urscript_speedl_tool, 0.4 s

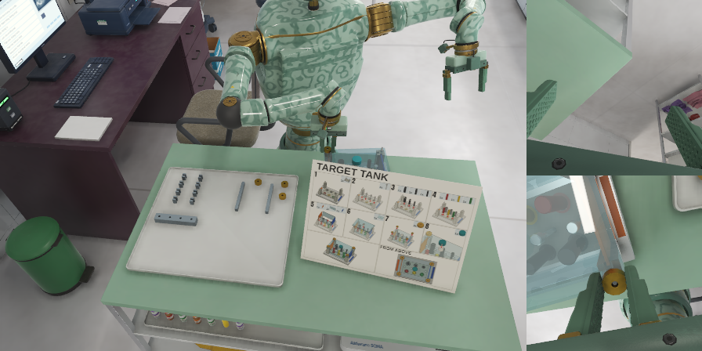R 136 942 987, 0 100 0, -99 0 13, 22. L 575 825 1087, 10 92 -37, 96 0 28, 110. Base. Camera 1056, -6 73 68, 100 8 0

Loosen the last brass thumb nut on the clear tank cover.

speedl(in_tool([0.000, -0.001, -0.001, 0.00, -0.01, -2.00]), a=5) # right
rq_move(255) # right
speedl(in_tool([0.000, 0.000, 0.000, 0.00, 0.00, 0.00]), a=5) # left
rq_move(0) # left
set_base([0.000, 0.000, 0.000])
